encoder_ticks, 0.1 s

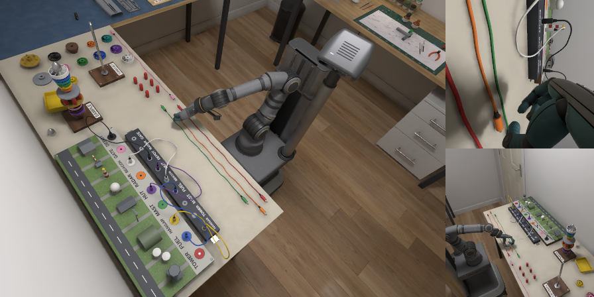R joints 5 -32 -14 129 -44 37 -9, 354 -207 35, -1 -67 -74, 100 -2 0, 8, tips 14 25 90, 15 54 92, 5 36 63. Torso joints 231. Base. Camera 805 411 987, -43 -33 -84, -75 65 13
2105,1687,1887,3516,1546,2470,1944,8,14,25,90,15,54,92,5,36,63,231,0,0,2048

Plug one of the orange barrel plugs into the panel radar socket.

2118,1710,1857,3540,1532,2411,1945,8,14,25,90,15,54,92,5,37,63,231,0,0,2048
